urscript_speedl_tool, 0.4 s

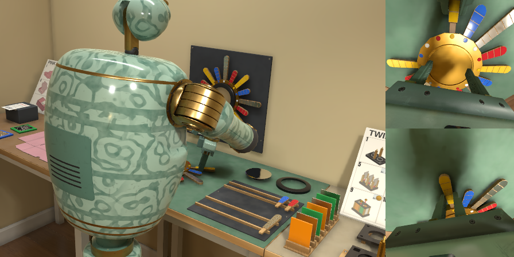R 64 649 1501, -26 97 2, -7 0 -100, 17. L -51 639 1509, 0 100 1, -23 1 -97, 80. Base. Camera 667, 1 31 95, 100 -5 0

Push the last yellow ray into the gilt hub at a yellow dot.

speedl(in_tool([-0.035, 0.001, 0.009, 0.00, 0.00, 0.00]), a=5) # right
rq_move(255) # right
speedl(in_tool([0.000, 0.000, 0.000, 0.00, 0.00, 0.00]), a=5) # left
rq_move(52) # left
set_base([0.000, 0.000, 0.000])
